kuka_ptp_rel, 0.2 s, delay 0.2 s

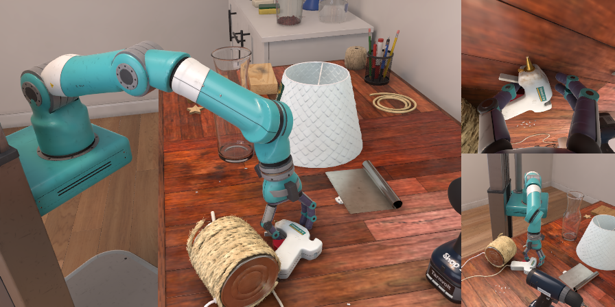R joints 83 67 42 -18 67 -77, 134 -590 19, 3 -22 -97, 90 -41 13, 52, tips 0 -34 122, 10 32 123, -10 32 123. Torso joints 462. Camera -403 -881 573, 66 53 -53, 60 -80 -5

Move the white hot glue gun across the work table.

GRIP(40.9)
